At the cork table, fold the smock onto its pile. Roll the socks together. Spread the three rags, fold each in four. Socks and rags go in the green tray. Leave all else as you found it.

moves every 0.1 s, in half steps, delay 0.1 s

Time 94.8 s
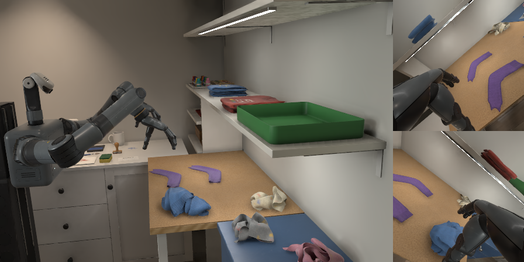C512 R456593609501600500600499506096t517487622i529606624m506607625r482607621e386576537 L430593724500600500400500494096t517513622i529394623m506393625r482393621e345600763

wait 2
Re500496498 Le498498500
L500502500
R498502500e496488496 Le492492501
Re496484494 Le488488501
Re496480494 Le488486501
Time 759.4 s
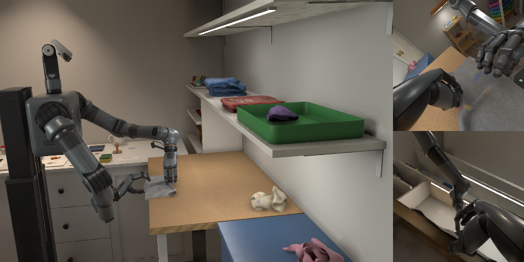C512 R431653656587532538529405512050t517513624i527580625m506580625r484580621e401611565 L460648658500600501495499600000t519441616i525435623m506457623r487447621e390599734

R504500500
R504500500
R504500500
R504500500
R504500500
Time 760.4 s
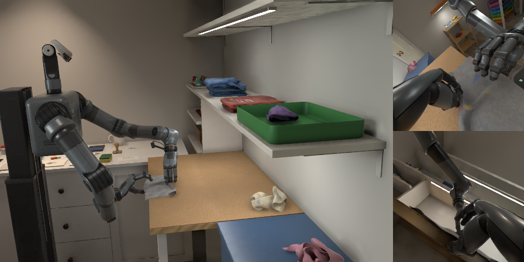C512 R434653656587531538529405512050t517513624i527580625m506580625r484580621e402611565 L460648658500600501495499600000t519441616i525435623m506457623r487447621e390599734

R504500500
hold
R504500500
R504500500
R500500500
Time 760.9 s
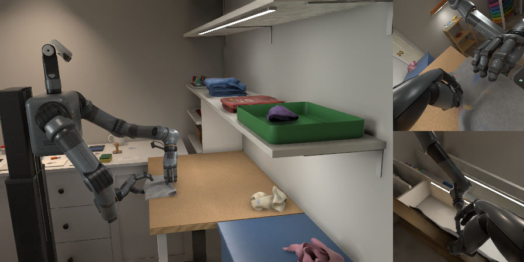C512 R434653657587531538528405512050t517513624i527580625m506580625r484580621e402611565 L460648658500600501495499600000t519441616i525435623m506457623r487447621e390599734

hold
Rt500501500
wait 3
R500494500
R498490500
R498490500
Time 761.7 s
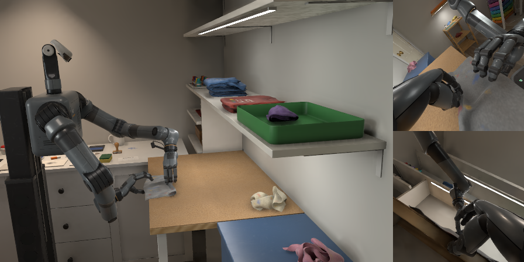C512 R434652657587531538528405512050t517513624i527580625m506580625r484580621e402611565 L460648658500600501495499600000t519441616i525435623m506457623r487447621e390599734

R498490500
R500490500
R500490500
R500490500
R500490500
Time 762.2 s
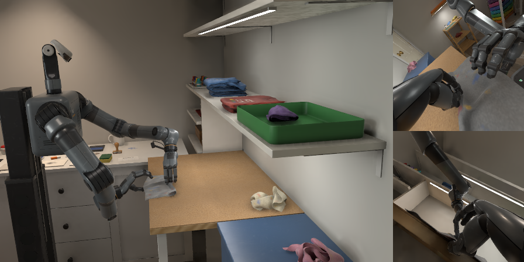C512 R434649657587531538528405512050t517514624i527580625m506580625r484580621e403610564 L460648658500600501495499600000t519441616i525435623m506457623r487447621e390599734

R500490500
R500490500
R500490500
R502490500
R502490500
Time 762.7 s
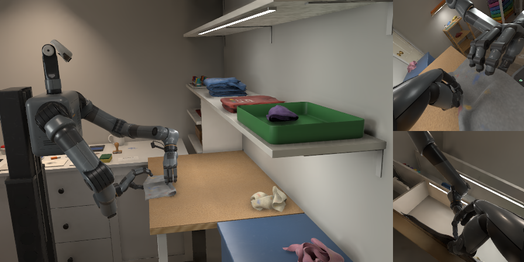C512 R434647657587531538528405512050t517514624i527580625m506580625r484580621e403609563 L460648658500600501495499600000t519441616i525435623m506457623r487447621e390599734

R502490500
hold
hold
hold
R504498500
R508498503
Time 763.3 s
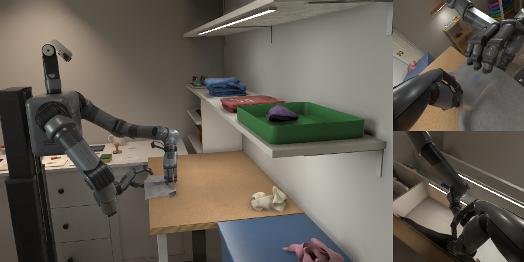C512 R435645657587531538528405512050t517514624i527580625m506580625r484580621e404608562 L460648658500600501495499600000t519441616i525435623m506457623r487447621e390599734

R512498503
R512498501
R510498501
R508500501
R506500500
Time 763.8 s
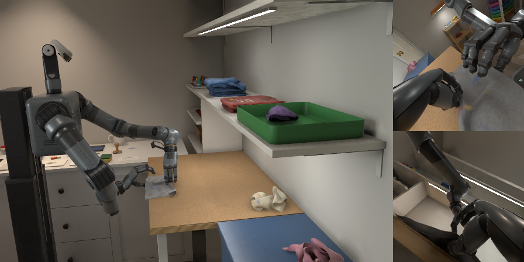C512 R437644657587531538528405512050t517514624i527580625m506580625r484580621e405607562 L460648658500600501495499600000t519441616i525435623m506457623r487447621e390599734

hold
hold
hold
R498502500t500503500i500497500m500497500r500496500
R498504500t500505500i500495500m500495500r500495500
R498504500m500495500r500495500
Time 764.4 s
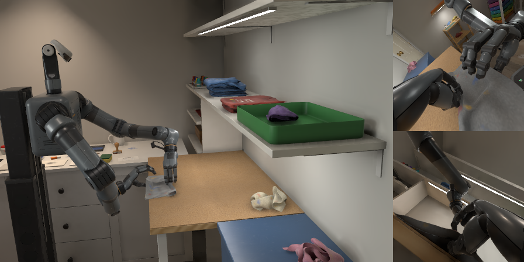C512 R438645657587531538528405512047t517515624i526578625m506578625r485578621e405607562 L460648658500600501495499600000t519441616i525435623m506457623r487447621e390599734

R498504500t500505500i500495500m500495500r500494500
R498504500t500504500i500495500m500495500r500494500
R498504500t500504500i500495500m500495500r501494500
R500506500t500504500i500495500m500495500r501494500
R500506500t500505500i499495500m500495500r501494500
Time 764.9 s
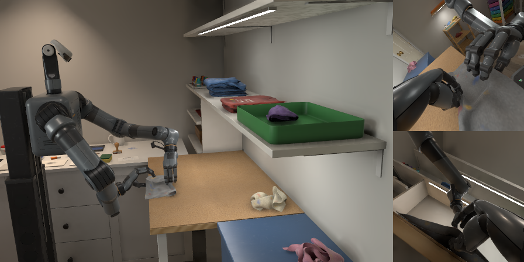C512 R438646657587531538528405512033t517521624i526571625m506570625r485570621e404608563 L460648658500600501495499600000t519441616i525435623m506457623r487447621e390599734

R498504500t500505500i499495500m500495500r501494500
R498504498t500505500i499495500m500495500r501494500
R500504498t500505500i499494500m500495500r501494500
R500504500t500505500i499494500m500495500r501494500
R498504500t500505500i499494500m500495500r501494500
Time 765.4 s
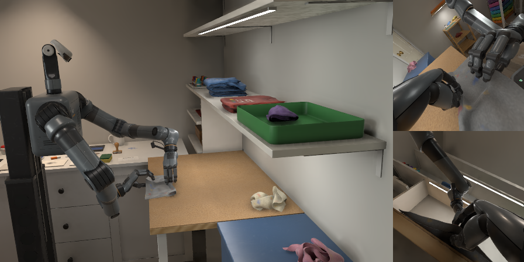C512 R438647657587531538528405512020t517527624i525564625m506563625r486561621e404608563 L460648658500600501495499600000t519441616i525435623m506457623r487447621e390599734

R498504500t500506500i499494500m500495500r501494499
R498504500t500506500i499494500m500495500r501494499
R500504500t500506500i499494500m500495500r501494500
R500504500t500506500i499493500m500495500
Rt500506500i499493499m500495500r500496500
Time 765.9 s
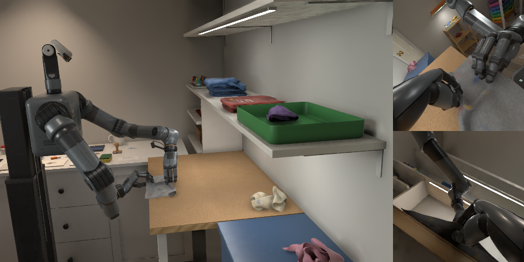C512 R437649657587531538528405512002t517536624i524554625m506555625r487551621e403609564 L460648658500600501495499600000t519441616i525435623m506457623r487447621e390599734

Rt500507499m500494499
Rt500506499m500494499
Rt501516495i499490497m500496498r500499500
Rt503528489i499484493m500493496
Rt505537483i498479490m500491494
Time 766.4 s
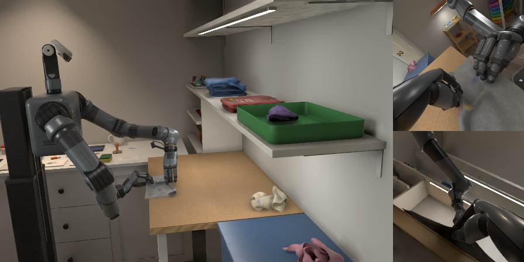C512 R437649657587531538528405512000t516537625i524550625m506551625r487548621e403609564 L460648658500600501495499600000t519441616i525435623m506457623r487447621e390599734

hold
Rm500490495
hold
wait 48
R496496498 L502496502500498500500
R492494497 L504492504
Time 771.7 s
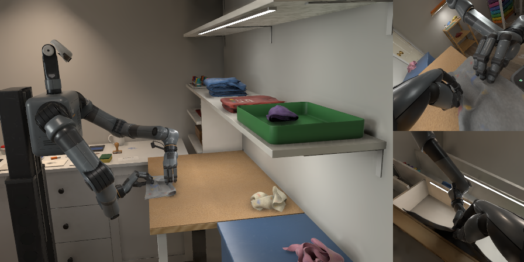C512 R437649657587531538528405512000t515539624i524549624m506552625r487548621e403609564 L460648658500600501494499600000t519441616i525435623m506457623r487447621e390599734

R488490497 L505486508500496500500
R484484497e506494496 L507480511500494500500
R484478497 L505474508
R488472497 L504470504502498500500
R492468495 L502466500
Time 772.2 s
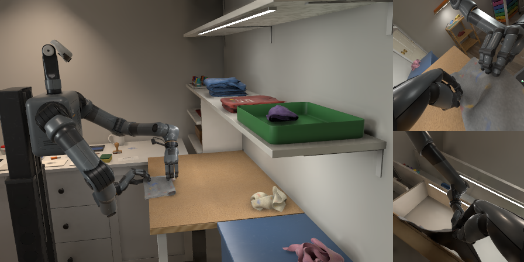C512 R434644656587531538528405512000t515539624i524549624m506552625r487548621e404608562 L461643660500600501491499600000t519441616i525435623m506457623r487447621e390597735

R494466494 L500464498
R494466496 L500466500
R496466496 L500468500
R498466494 L500468498
R498466494 L500466498
